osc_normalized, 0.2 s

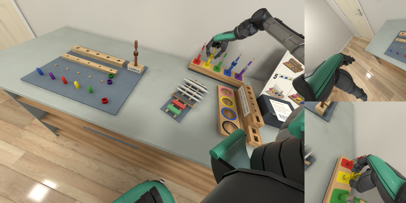R 493 -678 913, 3 -12 -99, 96 27 0, 22, tips 15 29 124, 24 65 125, 6 66 125, -10 41 64, -22 39 59. L 484 287 1290, 0 0 -100, -95 -30 0, 96, tips 15 12 123, 21 -106 124, 4 -106 125, -13 -107 122, -28 -104 102. Base. Head -32 39. Camera 166 -46 1206, 50 -42 -76, -52 -84 12

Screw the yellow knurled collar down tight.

[-0.005, -0.005, 0.009, -0.001, -0.008, 0.365, 0.53, 0.000, 0.000, 0.000, 0.000, 0.006, 0.000, 0.000, 0.000, 0.000, 0.001, -0.001, 0.007, 0.000, 0.000, 0.000, 0.000, 0.000, 0.000, 0.000, 0.000, 0.000, -1.00, 0.000, 0.000, 0.000, 0.000, 0.000, 0.000, 0.000, 0.000, 0.000, 0.000, 0.000, 0.000, 0.000, 0.000, 0.000, 0.000, 0.000, 0.000, 0.000, 0.000]
